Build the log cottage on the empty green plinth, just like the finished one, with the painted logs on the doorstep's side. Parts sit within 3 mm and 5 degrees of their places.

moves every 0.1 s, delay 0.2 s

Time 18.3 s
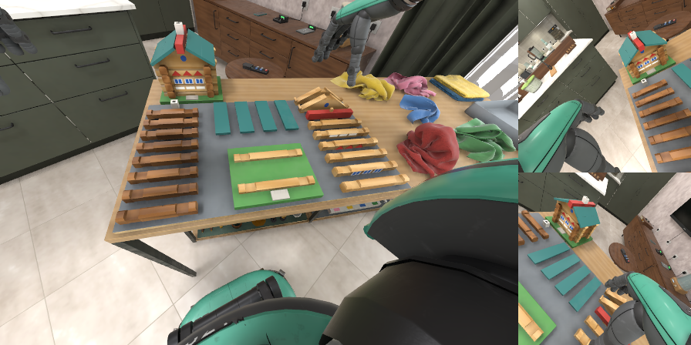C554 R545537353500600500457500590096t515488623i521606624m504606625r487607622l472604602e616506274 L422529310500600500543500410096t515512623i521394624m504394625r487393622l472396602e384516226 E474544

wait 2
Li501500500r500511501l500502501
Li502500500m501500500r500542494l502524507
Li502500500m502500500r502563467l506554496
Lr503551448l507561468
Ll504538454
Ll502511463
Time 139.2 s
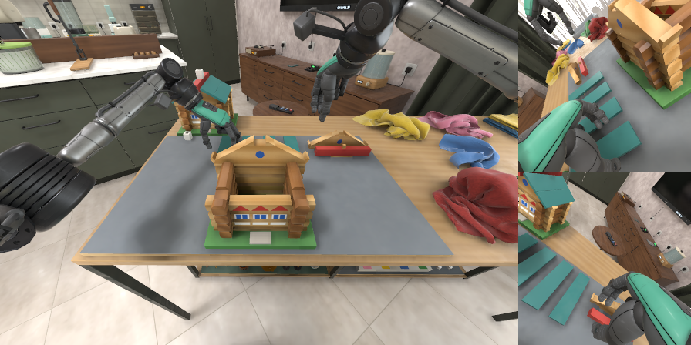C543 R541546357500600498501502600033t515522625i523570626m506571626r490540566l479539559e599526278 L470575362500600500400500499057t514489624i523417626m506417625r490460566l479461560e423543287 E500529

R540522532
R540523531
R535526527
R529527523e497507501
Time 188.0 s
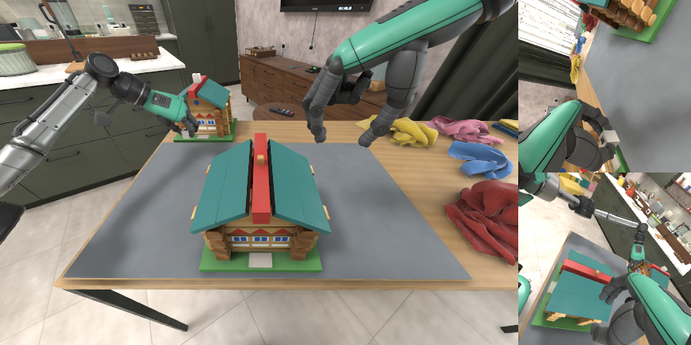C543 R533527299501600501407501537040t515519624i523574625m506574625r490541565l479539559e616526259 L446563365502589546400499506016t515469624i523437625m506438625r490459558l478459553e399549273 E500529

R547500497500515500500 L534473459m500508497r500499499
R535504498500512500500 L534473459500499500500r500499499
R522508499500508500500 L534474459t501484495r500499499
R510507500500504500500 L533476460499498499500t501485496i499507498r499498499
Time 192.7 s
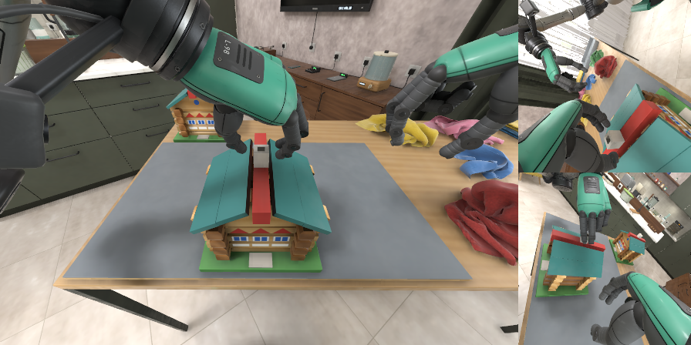C543 R555529298500600501419499559040t515519624i523574625m506574625r490540566l479539559e626528238 L500529298502589545400501502040t515481624i523426625m506426626r490459564l478460558e409534282 E500529

L464473500490486497500r500501501
L451489500490485497500
L446502500489484497500r500501501l500501501
L445509501489485497500e460513469
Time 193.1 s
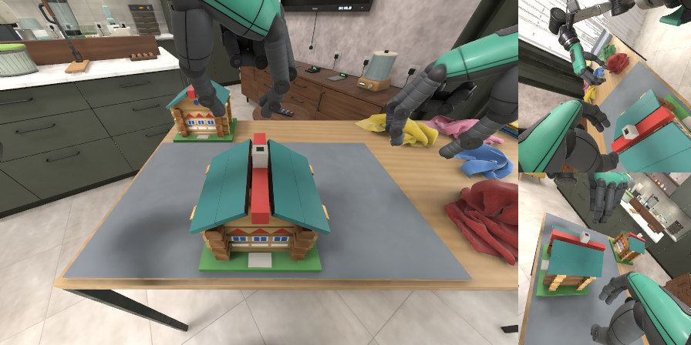C543 R555529298499600501419499559040t515519624i523574625m506574625r490540566l479539559e626528238 L490516298499595532401504484040t515481624i523426625m506426626r490459565l479460559e404529279 E500529

L445510501489485498500
L445510500489485498500
L445510500489485498500l501500500
L449513500490486498500
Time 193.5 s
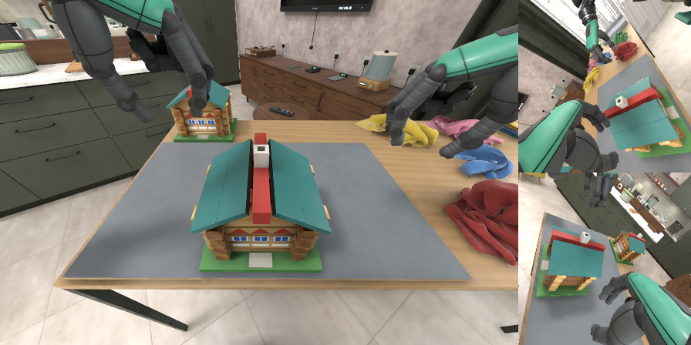C543 R555529298499600501419499559040t515519624i523574625m506574625r490540566l479539559e626528238 L468519297498598517408505462040t515481624i523426625m506426626r490460566l478461560e389534265 E500529

L456517500491487498500
L471519500493490499500
L484518500495493500500
L494511500
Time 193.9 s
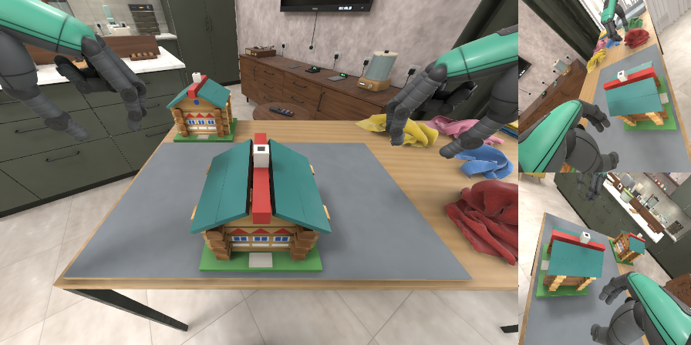C543 R555529298499600501419499559040t515519624i523574625m506574625r490540566l479539559e626528238 L450524297500600505416502446040t515481624i523426625m506426626r490460566l479461560e380537253 E500529

L499504500499499500500
hold
L500500500
hold
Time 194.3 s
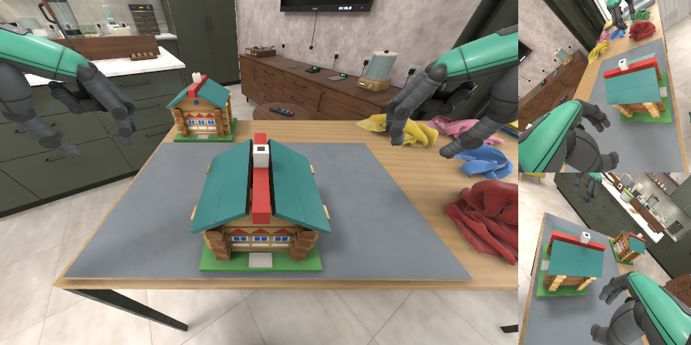C543 R555529298500600501419499559040t515519624i523574625m506574625r490540566l479539559e626528238 L446529297500600500419500441040t515481624i523426625m506426626r490460566l479461560e377537246 E500529

L500500500
hold
hold
hold
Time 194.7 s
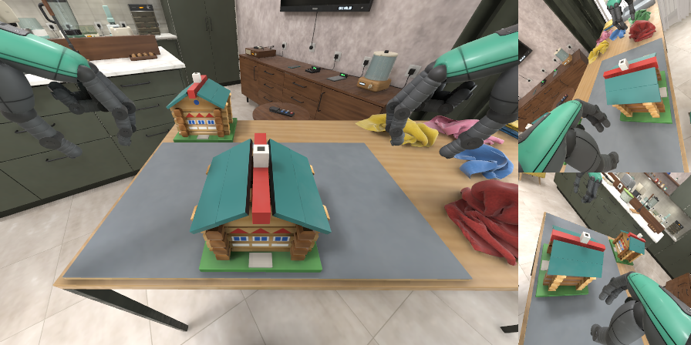C543 R555529298500600501419499559040t515519624i523574625m506574625r490540566l479539559e626528238 L446529297500600500419500441040t515481624i523426625m506426626r490460566l479461560e377537246 E500529

hold
hold
hold
hold
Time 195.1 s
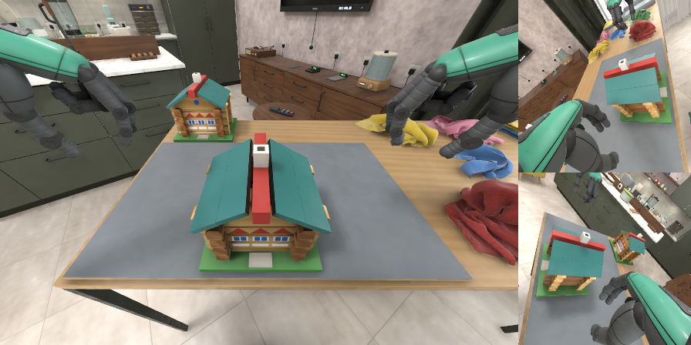C543 R555529298500600501419499559040t515519624i523574625m506574625r490540566l479539559e626528238 L446529297500600500419500441040t515481624i523426625m506426626r490460566l479461560e377537246 E500529

done
